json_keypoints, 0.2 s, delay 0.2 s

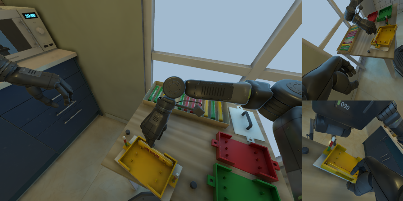R 349 -37 863, -1 -2 -100, -72 69 0, 10, tips 15 29 124, 16 64 125, 7 44 67, -10 40 59, -22 40 54. L 447 301 992, 0 0 -100, -37 93 0, 17, tips 15 -30 124, 21 -63 125, 5 -63 125, -12 -63 122, -27 -65 109. Base. Head -3 35. Camera 160 -3 1271, 71 -5 -70, -6 -100 1
{"right": {"points": [350.6, -35.0, 983.2, 360.2, -47.4, 863.2, 338.2, -26.3, 863.1], "thumb": [14.8, 28.5, 123.9], "index": [15.5, 64.4, 124.9], "middle": [6.7, 43.6, 67.5], "ring": [-9.9, 40.4, 58.9], "little": [-21.7, 39.7, 53.5]}, "left": {"points": [446.8, 301.5, 1112.0, 440.1, 318.7, 992.0, 453.8, 283.9, 992.1], "thumb": [15.1, -30.4, 124.3], "index": [20.8, -62.8, 125.3], "middle": [4.6, -62.6, 125.3], "ring": [-12.3, -63.3, 121.6], "little": [-27.3, -65.5, 109.1]}, "base": [0.0, 0.0, 0.000], "head": [-0.060, 0.614]}

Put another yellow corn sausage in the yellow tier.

{"right": {"points": [422.2, -55.8, 992.9, 428.5, -70.5, 873.0, 413.0, -43.6, 872.9], "thumb": [14.9, 28.0, 124.0], "index": [14.5, 65.1, 124.8], "middle": [5.8, 43.6, 73.7], "ring": [-9.9, 40.0, 65.4], "little": [-21.0, 38.9, 59.5]}, "left": {"points": [447.0, 301.5, 1112.3, 440.1, 318.9, 992.3, 454.0, 283.8, 992.4], "index": [20.7, -63.0, 125.9], "middle": [4.3, -62.2, 125.3], "ring": [-12.3, -63.5, 121.6], "little": [-27.2, -64.7, 109.0]}, "base": [-0.1, 0.1, 0.000], "head": [-0.058, 0.612]}
